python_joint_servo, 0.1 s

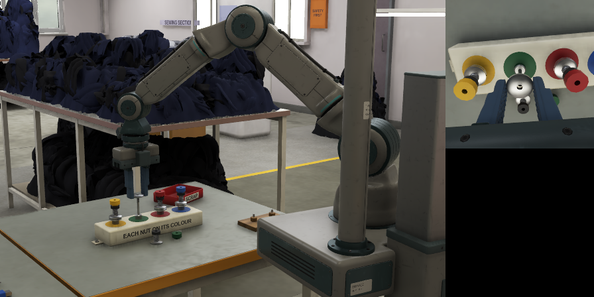R joints -34 44 10 86 -9 51 37, 498 380 931, -1 -1 -100, 18 -98 0, 30. Torso joints 546. Base. Camera -987 896 1373, 87 -45 -21, -46 -89 0
arm.servo_j([-0.594, 0.760, 0.181, 1.507, -0.159, 0.898, 0.645])
arm.gripper.move(0.030)
torso.move(0.546)
base.move(0.000, 0.000, 0.000)

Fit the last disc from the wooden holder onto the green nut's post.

arm.servo_j([-0.596, 0.767, 0.179, 1.508, -0.160, 0.889, 0.647])
arm.gripper.move(0.000)
